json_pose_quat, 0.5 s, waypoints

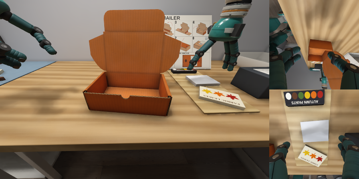R 551 -284 880, 1 1 -100, 4 -100 -1, 126, tips 0 -74 145, 12 72 147, -12 73 146. L 427 229 954, -1 -57 -82, 100 -2 -1, 72, tips 0 45 146, 12 -44 147, -12 -44 146. Base. Head 0 32. Camera 194 0 1000, 85 0 -53, 0 -100 0
{"right": {"position": [0.551, -0.284, 0.880], "rotation": [0.007, -1.000, -0.022, -0.008], "gripper": 0.126, "thumb": [0.000, -0.074, 0.145], "index": [0.012, 0.072, 0.147], "middle": [-0.012, 0.073, 0.146]}, "left": {"position": [0.427, 0.229, 0.954], "rotation": [0.207, 0.680, 0.670, -0.214], "gripper": 0.072, "thumb": [0.000, 0.045, 0.146], "index": [0.012, -0.044, 0.147], "middle": [-0.012, -0.044, 0.146]}, "base": [0.000, 0.000, 0.000], "head": [-0.001, 0.557]}

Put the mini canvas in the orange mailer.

{"right": {"position": [0.557, -0.287, 0.852], "rotation": [0.006, -0.999, -0.036, -0.008], "gripper": 0.121, "thumb": [0.000, -0.069, 0.145], "index": [0.012, 0.067, 0.147], "middle": [-0.012, 0.068, 0.146]}, "left": {"position": [0.428, 0.229, 0.953], "thumb": [0.000, 0.045, 0.145]}}
